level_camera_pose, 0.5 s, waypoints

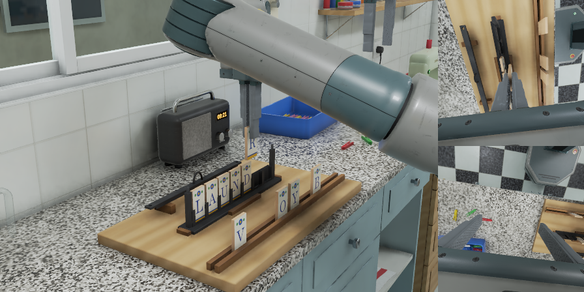R 410 193 1451, 0 100 0, -58 0 -82, 128. L 64 343 1168, 1 100 -1, 81 -1 -58, 6. Base. Camera 531, -1 30 95, 100 2 0
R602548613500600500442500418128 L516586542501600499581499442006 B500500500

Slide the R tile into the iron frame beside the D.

L520589558500600500581500442000
